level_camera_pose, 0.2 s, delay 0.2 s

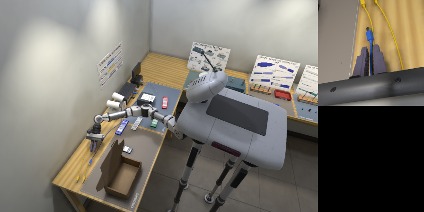R -398 1222 771, -11 62 -78, -99 0 14, 10. Base. Camera 1276, 4 70 71, 100 -6 0
R400805443489562422401500514010 B500500500

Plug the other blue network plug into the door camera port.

R399808430
